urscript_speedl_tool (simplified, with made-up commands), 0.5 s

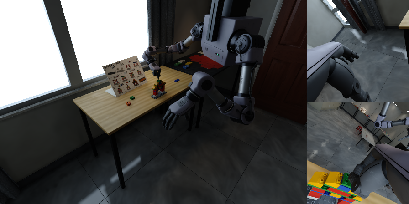R 35 614 1313, 12 98 -17, 59 -21 -78, 0, tips 30 48 87, 20 38 121, 5 43 75, -11 40 66, -27 37 63. L 101 501 589, 0 100 0, 96 0 29, 96, tips 15 12 123, 26 -105 124, 5 -106 125, -16 -106 122, -40 -102 103. Base. Camera 789, -1 55 83, 100 1 0

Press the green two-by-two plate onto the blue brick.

right: speedl(in_tool([0.004, -0.008, 0.028, -0.01, 0.01, 0.00]), a=5)
right: rq_move(255)
right: set_thumb([0.000, -0.003, 0.005])
right: set_index([0.000, 0.000, 0.000])
right: set_middle([0.000, 0.000, 0.000])
right: set_ring([0.000, 0.000, 0.000])
right: set_little([0.000, 0.000, 0.000])
left: speedl(in_tool([0.000, 0.000, 0.000, 0.00, 0.00, 0.00]), a=5)
left: rq_move(0)
left: set_thumb([0.000, 0.000, 0.000])
left: set_index([0.000, 0.000, 0.000])
left: set_middle([0.000, 0.000, 0.000])
left: set_ring([0.000, 0.000, 0.000])
left: set_little([0.000, 0.000, 0.000])
set_base([0.000, 0.000, 0.000])
